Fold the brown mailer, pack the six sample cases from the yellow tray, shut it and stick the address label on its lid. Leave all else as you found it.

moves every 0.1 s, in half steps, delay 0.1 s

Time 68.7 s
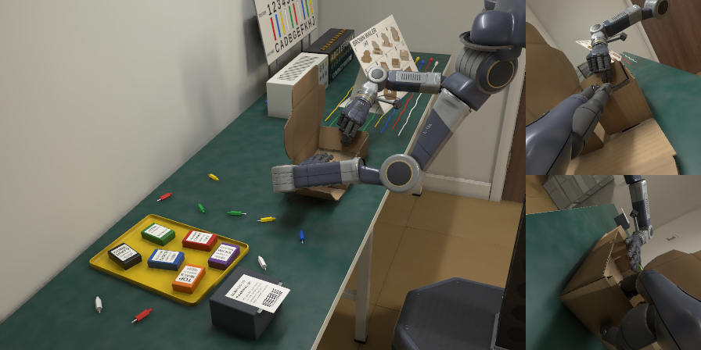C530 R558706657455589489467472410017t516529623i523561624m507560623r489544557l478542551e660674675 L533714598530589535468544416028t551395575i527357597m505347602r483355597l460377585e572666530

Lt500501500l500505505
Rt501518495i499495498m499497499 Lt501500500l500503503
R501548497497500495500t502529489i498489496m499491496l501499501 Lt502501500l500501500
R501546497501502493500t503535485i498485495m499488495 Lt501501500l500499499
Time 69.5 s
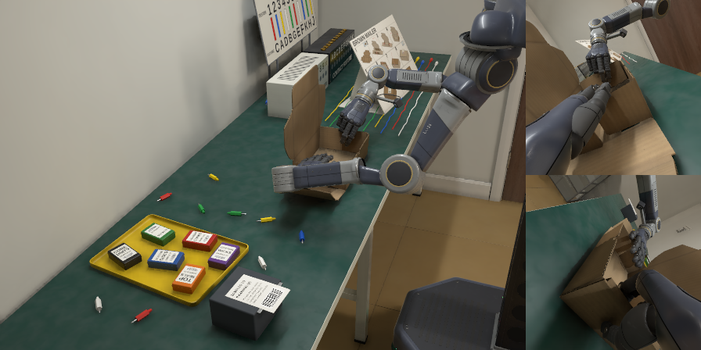C530 R558706657459591499463482409010t516531623i522557623m506556622r489544556l478542551e660674676 L533714598530589535468544416028t550395574i527357597m505347602r483355597l460376584e572666530

R498546492505504493500 Lt500500501l500501501
R498546492502502492500 Ll500501501
Lt500501502
hold
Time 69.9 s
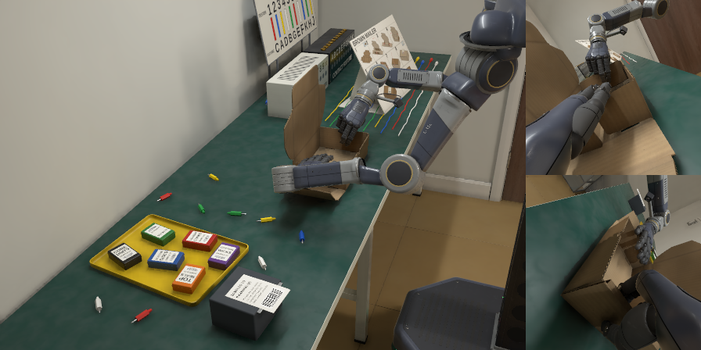C530 R558706657462592507460490409005t516533623i521553622m506553621r489544555l478542551e659674676 L533714598530589535468544416028t551394574i527357597m505347602r483355597l460377585e572666530

Lt501501502l500501502
hold
R499544494493500495500
Lt498501501
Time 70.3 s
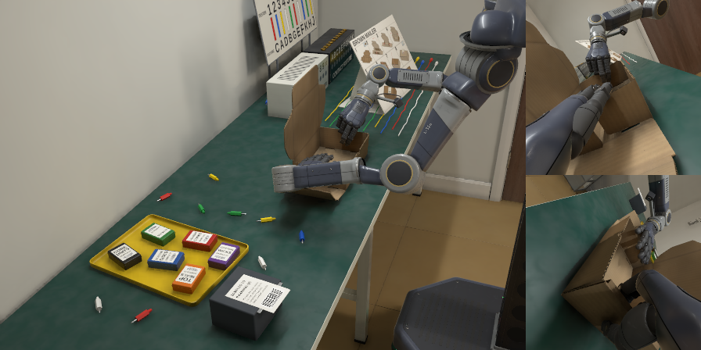C530 R558706657462592507460490409004t516533622i521552621m506552620r489544555l478542551e659674676 L533714598530589535468544416028t552395575i527357597m505347602r483355597l460376584e572666530

hold
Rt503528488i500497499m500498499 Lt500501500l501503503
Rt502523491i501500500m500501500 Lt503501501
R500544491t502520493i501501500m500502500 Lt503501501l500502502
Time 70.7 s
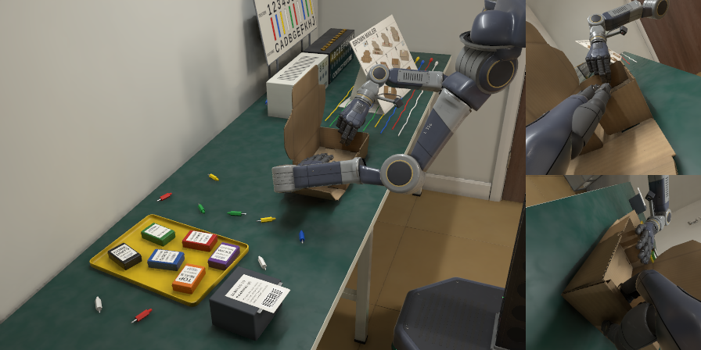C530 R558706657462592507460490409004t516533622i522552622m506553621r489544555l478542551e659674676 L533714598530589535468544416028t550395574i527357597m505347602r483355597l460377586e572666530

R500546491494500494500t501518495i500502501m500503501 Lt501501501
R500546491496502493500t501516495i500503501
R500546491t502515496m500502501 Lt499500501l500501501
R501546493t502515496m500502501 Lt498500501
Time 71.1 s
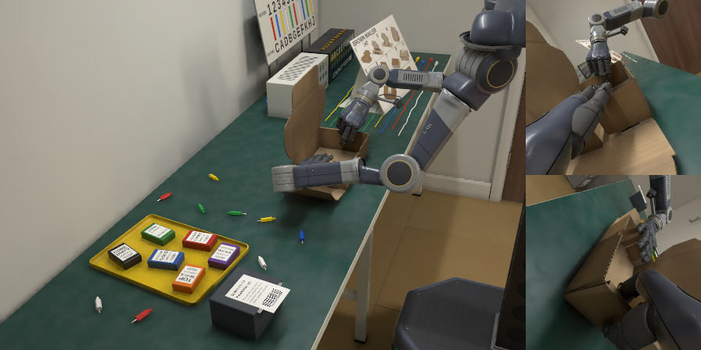C530 R558707657463592508458491410008t515532623i522555623m506556621r489544555l478542551e659674676 L533714598530589535468544416028t551395574i527357597m505347602r483355597l460377585e572666530

Rt502514496i500501500
Ri500501500
Rt502514496
hold
R496502502500500500500 L496502502500500500500t500500501
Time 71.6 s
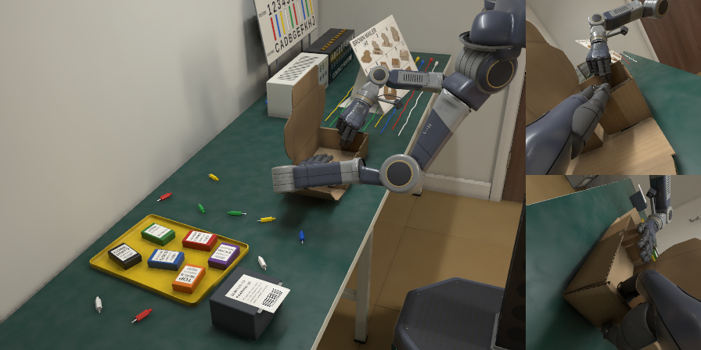C530 R558707657463592508458491410011t514530623i522556623m506557622r489544555l478542551e660674676 L533714598530589535468544416027t549394574i527357597m505347602r483355597l460377585e572666530

hold
Rt502515496i500498500m500498500
Lt501501500
Rt501514496i500498500m500498500 Lt502501500l499500500
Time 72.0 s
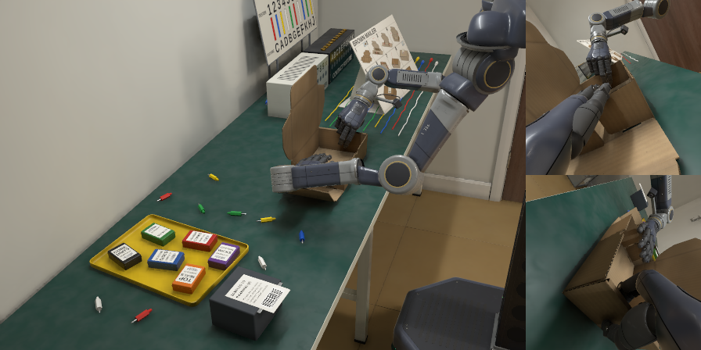C530 R557707657463592509458492409008t516534623i522556623m506557622r490544556l478542551e660674676 L531714599530589535468544416028t550394575i527357597m505347602r483355597l461378586e572667530

R504516495496500497500t501514496i500497500m500497500 L508508498498500496500
R506540494493498495500m500497499 L512512500497500495500t501500500
R508552493492498493500t501515495 L514516501495502496500
R509554495t501515495 Ll500500501
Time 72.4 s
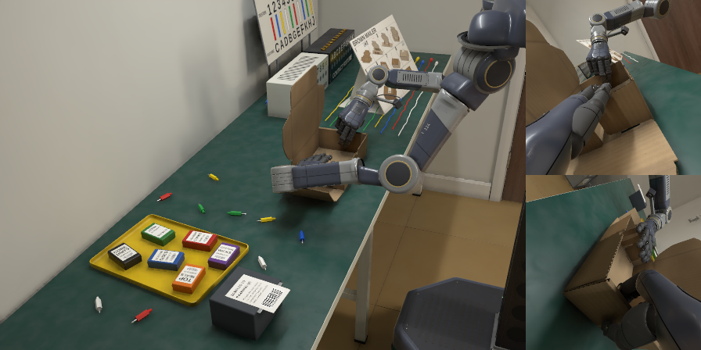C530 R557707657462592508458490410006t516533623i522554623m506555623r489544556l478542551e660674675 L532714599531589535469544416028t550395575i527357597m505347602r483355597l460377585e572666530

R509554495495498491500
Lt502501501
Ll501503504
Lt503502500
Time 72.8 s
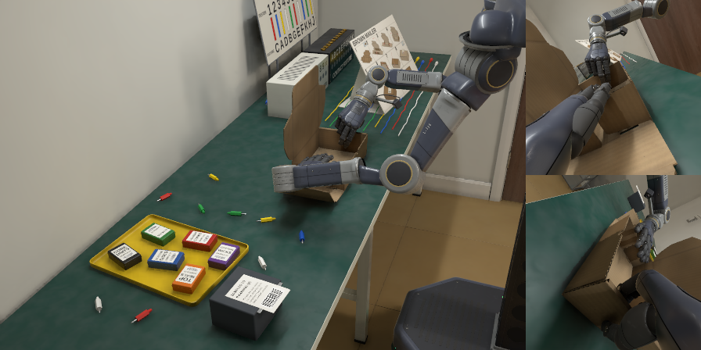C530 R557707657462592507458490410006t515533623i522553623m506554622r489544555l478542551e659674676 L533714599530589535468544416028t550394574i527357597m505347602r483355597l459375582e572666531

R509550495t501509498 Lt504502500l501504504
R509542495t500501500m500499500 Lt503502500
R509534495t500499500i500501500m500501500r500500501 Lt501500501l500503503
R509526495t500498500i500503500m500503500
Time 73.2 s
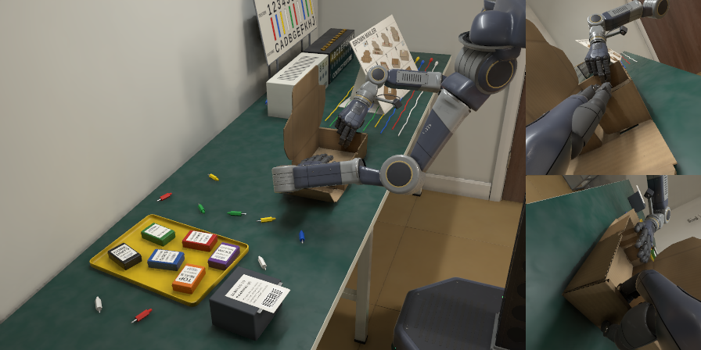C530 R557707657463593507458490410007t515532624i522553623m506554622r489544555l478542551e659674676 L533714599530589535469544416028t551395574i527357597m505347602r483355597l460377585e573666530

R509518495t500497499i500505500m500505500r500500501 Lt499500501
R508508498t500494500i500510501m500510501r500499502l500499501 Lt501501501l500503503
R506500499t501493500i501511502m500511502r501496505l500499503 Lt500501501
R504492500t500496501i501510502m500509503r501496508l501498506 Lt503502501l500503504
